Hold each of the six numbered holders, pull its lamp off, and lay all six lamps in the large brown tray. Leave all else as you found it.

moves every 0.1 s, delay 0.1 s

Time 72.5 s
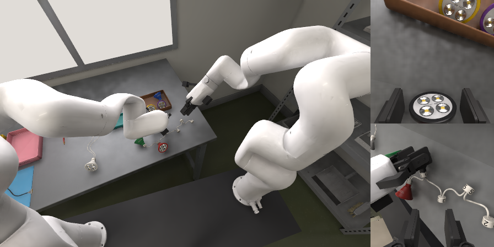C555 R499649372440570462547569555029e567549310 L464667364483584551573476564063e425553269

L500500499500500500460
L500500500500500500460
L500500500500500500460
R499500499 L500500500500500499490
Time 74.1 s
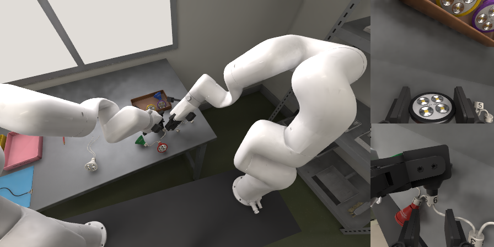C555 R481660357439570462547570554029e566551315 L465665364517585550562452561048e419552270

R500500500
L500500500
hold
hold
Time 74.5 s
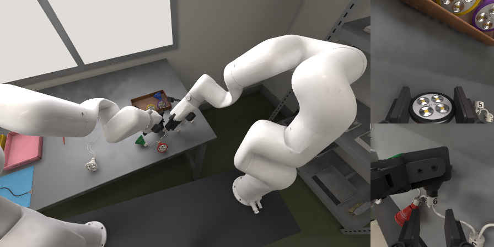C555 R481660357439570463547570554029e566551314 L465665364517585550563452561048e419552270

hold
hold
R497503498
R494506497
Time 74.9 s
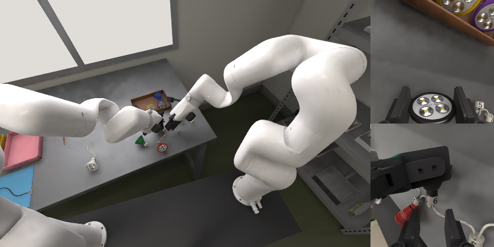C555 R481660357439570463547570554029e566551314 L465665364517585550563452561048e419552270

R490510494
R489512494501501500500
R490511494
R494507496
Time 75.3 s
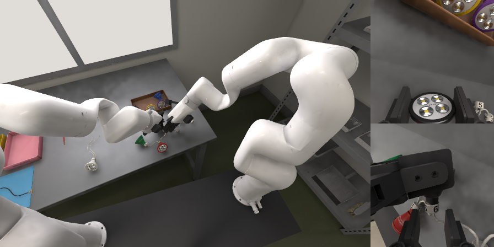C555 R478664356439570463547570554029e567552319 L465665364517585550563452561048e419552269

R497503499
hold
hold
R500500500500500500471
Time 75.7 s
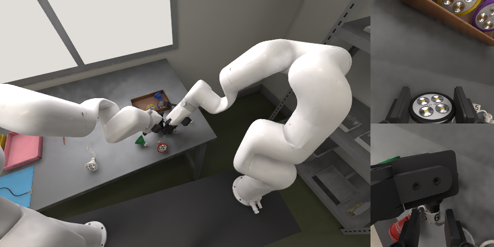C555 R476666355439570463547569555029e567553321 L465665364517585550563452561048e419552270

hold
hold
hold
R500500500 L500500500
